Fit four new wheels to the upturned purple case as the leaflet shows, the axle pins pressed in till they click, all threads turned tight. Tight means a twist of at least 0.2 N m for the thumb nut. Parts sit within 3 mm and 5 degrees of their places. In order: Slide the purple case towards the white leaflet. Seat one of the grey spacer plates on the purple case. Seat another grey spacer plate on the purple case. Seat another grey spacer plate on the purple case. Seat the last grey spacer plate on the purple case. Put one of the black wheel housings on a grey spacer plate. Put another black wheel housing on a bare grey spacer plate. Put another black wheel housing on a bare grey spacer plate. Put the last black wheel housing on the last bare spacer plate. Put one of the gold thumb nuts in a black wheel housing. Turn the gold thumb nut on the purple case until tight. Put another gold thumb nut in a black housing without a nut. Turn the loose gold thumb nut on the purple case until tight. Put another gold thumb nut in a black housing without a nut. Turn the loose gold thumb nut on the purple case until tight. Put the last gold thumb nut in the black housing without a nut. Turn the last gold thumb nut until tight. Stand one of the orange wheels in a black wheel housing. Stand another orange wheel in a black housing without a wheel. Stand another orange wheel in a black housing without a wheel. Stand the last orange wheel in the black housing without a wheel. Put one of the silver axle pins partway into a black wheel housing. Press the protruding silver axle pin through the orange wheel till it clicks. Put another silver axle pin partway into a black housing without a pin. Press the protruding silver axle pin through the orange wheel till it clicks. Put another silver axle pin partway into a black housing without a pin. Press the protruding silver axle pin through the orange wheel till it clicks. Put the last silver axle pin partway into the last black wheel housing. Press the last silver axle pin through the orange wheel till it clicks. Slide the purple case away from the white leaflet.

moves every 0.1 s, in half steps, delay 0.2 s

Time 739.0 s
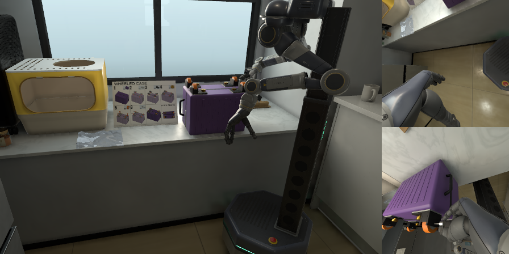C524 R590603679421488440513593465004t515533625i516560625m506544567r490541559l479540554e678555666 L562628510524586455579456457096t515512623i521394624m504394625r487393622l472396602e633554480

Rt500504499i500495499
Rt500503499i500497499
Rt500501500i500499500
Rt500499500i500501500
Rt500497500i500502500
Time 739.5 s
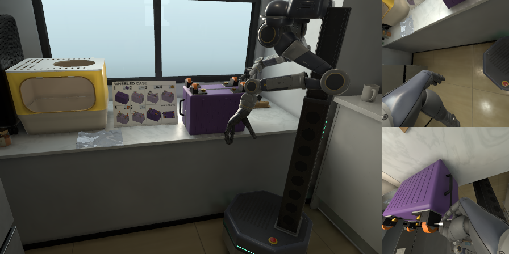C524 R590603679421488440513593465005t515533625i516561626m507544568r490541560l479540555e678555666 L562628510524586455579456457096t515512623i521394624m504394625r487393622l472396602e633554480

Rt500496500i500504500
R501498498t501494500i500505500m500500501
R506500501t501493500i500507500m500499503r500500502l500500502
R513500505t500495500i499505500m500499504l500499503
R518500506r500500503
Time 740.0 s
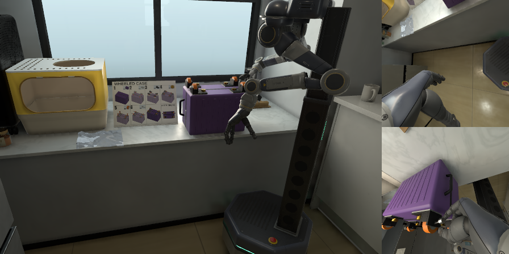C524 R590603679421488439513593465012t515528625i516566626m507544568r490541561l479540555e678555666 L562628510524586455579456457096t515512623i521394624m504394625r487393622l472396602e633554480

R521500508m500500502l500499502
R523500509m500500502r500500502l500500502
R521500508r500500502
R513500505m500501502
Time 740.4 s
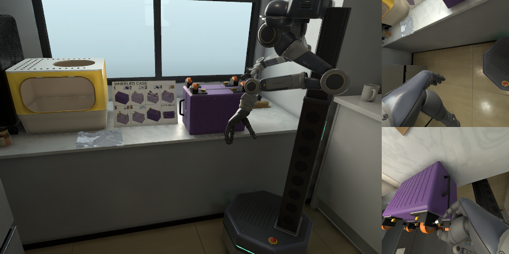C524 R594603681421488440513593465017t515524625i515570626m507543572r490541564l478539558e679555666 L562628510524586455579456457096t515512623i521394624m504394625r487393622l472396602e633554480

R506500501r500499501
Rr500499501
hold
R499498497
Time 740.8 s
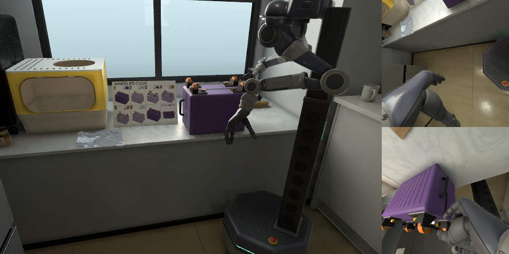C524 R597604683421488439513593465018t515524625i515570626m507544574r490540566l478539559e679555666 L562628510524586455579456457096t515512623i521394624m504394625r487393622l472396602e633554480

Rt500496500i500504500
R501496498t500487500i500512500
R501490498t500480500i500520500
R499480497t500479499i500520499
R499474497t500486499e509484505
R501470498
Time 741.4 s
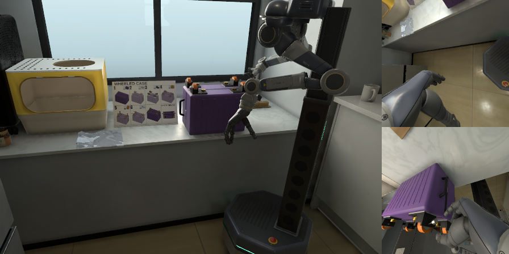C524 R597602683421488439513593465041t515509625i515586626m507544574r490540566l478539559e680554665 L562628510524586455579456457096t515512623i521394624m504394625r487393622l472396602e633554480

R501474498
R498482499
R498490499
hold
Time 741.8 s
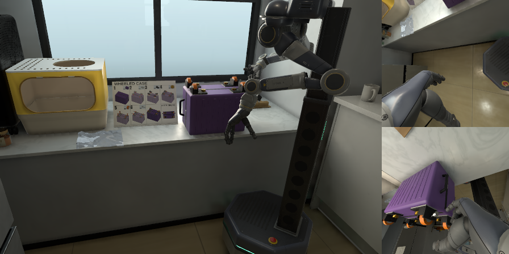C524 R597597683421488440513593465056t515499624i515594625m507544574r490540566l478539559e682551666 L562628510524586455579456457096t515512623i521394624m504394625r487393622l472396602e633554480

R501498498
hold
hold
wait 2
R499500497
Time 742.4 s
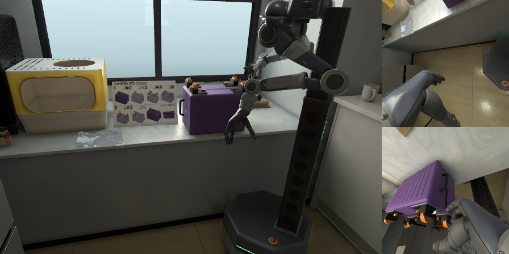C524 R597596683421488440513593465056t515499624i515595625m507544574r490540566l478539559e682551666 L562628510524586455579456457096t515512623i521394624m504394625r487393622l472396602e633554480

hold
R499500497
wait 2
R501496498 L501498498
R501486498e499486502 L501486498e500486500
R499470497e499468502 L499470497e500470500
R499456497e499458502 L498458499e500460500
R499450497e500456500 L498454499e500458500
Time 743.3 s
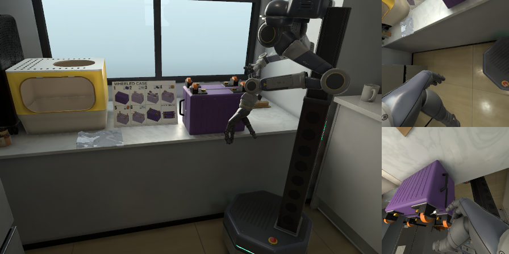C524 R597594683421488439513593465056t515499624i515595625m507544574r490540566l478539559e682548666 L562626510524586455579456457096t515512623i521394624m504394625r487393622l472396602e633551480

R501452498e500456500 L501454498e500456500
R501462498e497460501 L501462498e500458500
R501478498e495472501 L501478498e499472502
hold
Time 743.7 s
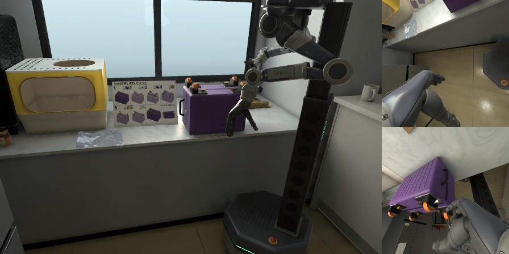C524 R597584683421488439513593465056t515499624i515595625m507544574r490540566l478539559e682538666 L562616510524586455579456457096t515512623i521394624m504394625r487393622l472396602e633541480

hold
hold
hold
hold
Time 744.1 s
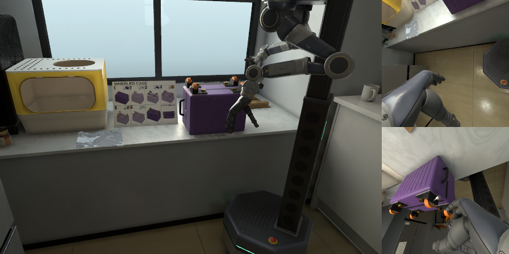C524 R597582683421488439513593465056t515499624i515595625m507544574r490540566l478539559e682537666 L562614510524586455579456457096t515512623i521394624m504394625r487393622l472396602e633540480

R497498498501498494500 L499500497
R495498497504496486500
R489498496509492473500
R483498497512490461500
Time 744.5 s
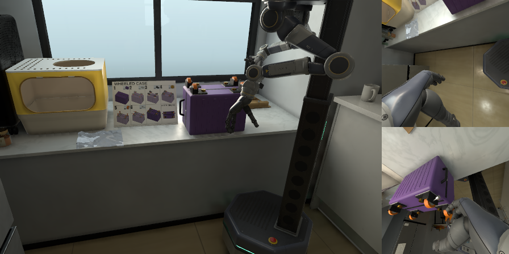C524 R597582682422493438518593467056t515499624i515595625m507544574r490540566l478539559e681535667 L562614510524586455579456457096t515512623i521394624m504394625r487393622l472396602e633540480

R480500495514488453500
R480500495518488450500
R477500496519488448500
R475500495520488447500e424436553
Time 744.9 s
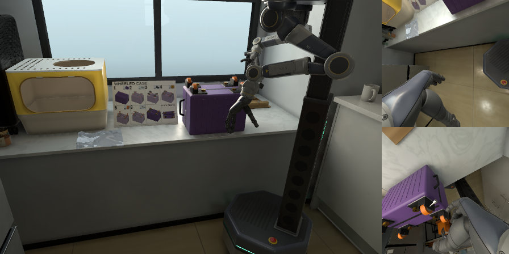C524 R593584682430525433550584479056t515499624i515595625m507544574r490540566l478539559e675524677 L562614510524586455579456457096t515512623i521394624m504394625r487393622l472396602e633540480

R474500494523486446500e414436547
R475500492525486447500e402446539
R475502492525486450500e396454529
R475502492527486451500
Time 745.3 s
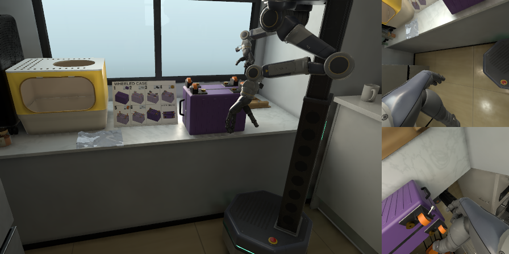C524 R588586681454560434581559498056t515499624i515595625m507544574r490540566l478539559e657511687 L562614510524586455579456457096t515512623i521394624m504394625r487393622l472396602e633540480

R475502492527488451500
R476504490528488454500
R476504490527488458500
R478504489525488462500
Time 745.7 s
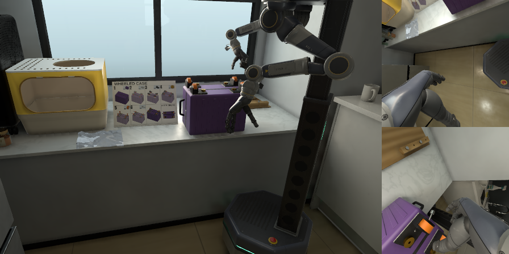C524 R584588680487583446596525515056t515499624i515595625m507544574r490540566l478539559e633505689 L562614510524586455579456457096t515512623i521394624m504394625r487393622l472396602e633540480

R486502492519492472500
R493500496512496484500
R499500497504498493500
hold
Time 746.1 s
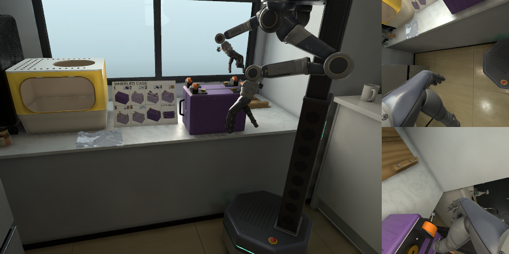C524 R581588680509591458597501523056t515499624i515595625m507544574r490540566l478539559e617506686 L562614510524586455579456457096t515512623i521394624m504394625r487393622l472396602e633540480

R501500498500500500500
hold
hold
hold
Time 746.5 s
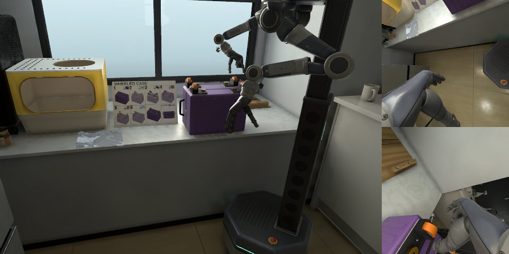C524 R581589680510591459597500524056t515499624i515595625m507544574r490540566l478539559e616506686 L562614510524586455579456457096t515512623i521394624m504394625r487393622l472396602e633540480

R502508497
R503520495
R503534495e489516496
R502540497
